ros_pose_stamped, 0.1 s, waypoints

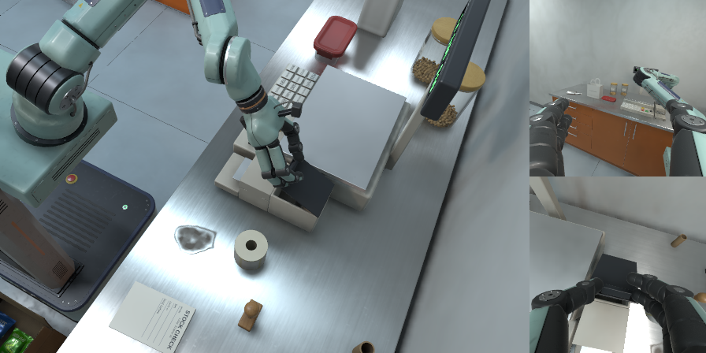R 164 -775 174, 0 -59 -81, -98 -16 11, 42, tips 0 -35 176, 15 23 176, -15 34 178. L 411 114 423, 31 -95 -9, -93 -32 18, 152, tips 0 92 177, 15 -91 178, -15 -91 178. Camera -334 -889 948, 49 17 -85, 45 -89 8
right_pose: {position: {x: 0.1644, y: -0.7750, z: 0.1742}, orientation: {x: 0.736, y: -0.602, z: 0.196, w: 0.237}}
right_gripper: {position: 0.0417}
right_thumb: {thumb_x: 0.0000, thumb_y: -0.0353, thumb_z: 0.1762}
right_index: {index_x: 0.0152, index_y: 0.0233, index_z: 0.1757}
right_middle: {middle_x: -0.0152, middle_y: 0.0345, middle_z: 0.1782}
left_pose: {position: {x: 0.4107, y: 0.1138, z: 0.4235}, orientation: {x: 0.633, y: -0.378, z: 0.508, w: 0.445}}
left_gripper: {position: 0.1523}
left_thumb: {thumb_x: 0.0000, thumb_y: 0.0920, thumb_z: 0.1766}
left_index: {index_x: 0.0152, index_y: -0.0906, index_z: 0.1780}
left_middle: {middle_x: -0.0152, middle_y: -0.0906, middle_z: 0.1780}

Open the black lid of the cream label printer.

right_pose: {position: {x: 0.1650, y: -0.7750, z: 0.1739}, orientation: {x: 0.737, y: -0.602, z: 0.196, w: 0.238}}
right_gripper: {position: 0.0561}
right_thumb: {thumb_x: 0.0000, thumb_y: -0.0427, thumb_z: 0.1768}
right_index: {index_x: 0.0152, index_y: 0.0369, index_z: 0.1777}
right_middle: {middle_x: -0.0152, middle_y: 0.0410, middle_z: 0.1782}
left_pose: {position: {x: 0.4105, y: 0.1141, z: 0.4236}, orientation: {x: 0.633, y: -0.378, z: 0.508, w: 0.445}}
